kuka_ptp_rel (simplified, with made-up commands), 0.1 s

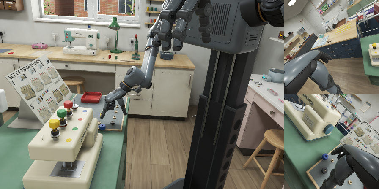R joints -22 51 -40 111 -21 -51 89, 358 -295 74, 1 0 -100, 93 -37 1, 71, tips 17 -13 122, 29 105 124, 6 44 76, -13 40 67. L joints 37 67 -12 127 61 -95 48, 548 258 542, 0 0 -100, -100 0 0, 96, tips 17 13 122, 29 -106 123, 6 -107 125, -18 -107 121. Torso joints 864. Camera 858 515 597, -59 -70 -40, -78 62 6

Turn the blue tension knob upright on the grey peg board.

R: PTP_REL {A1 0.82, A2 -0.70, A3 -0.62, A4 -0.33, A5 -0.65, A6 -1.78, A7 -0.66}
R: GRIP(60.8)
R: SET_thumb({thumb_x 0.2, thumb_y 4.8, thumb_z 1.0})
R: SET_index({index_x -1.0, index_y -6.0, index_z 0.0})
